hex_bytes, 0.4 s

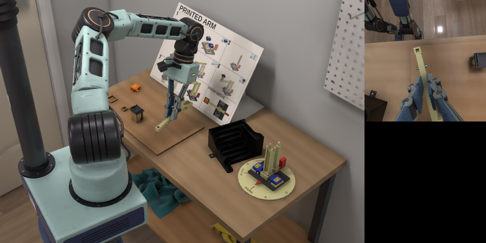R -32 1114 1368, -20 94 -27, -80 0 60, 11. Base. Camera 1211, 0 64 77, 100 0 0

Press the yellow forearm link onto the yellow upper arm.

8666A572B92B7FD4ABFFD800800800
